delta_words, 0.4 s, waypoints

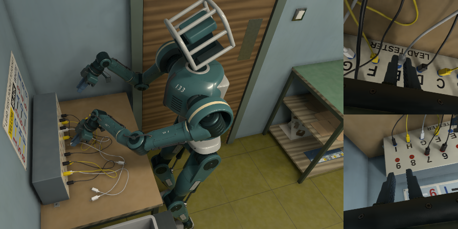R -398 932 1095, -62 75 -21, 32 1 -95, 22. L -403 1109 881, -64 74 -21, 32 0 -95, 12. Base. Camera 1176, 6 70 71, 100 -8 0

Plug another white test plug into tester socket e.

R near 1 tipaway 0 L left 2 down 2 near 1 tipaway 0 close 12 B500500500
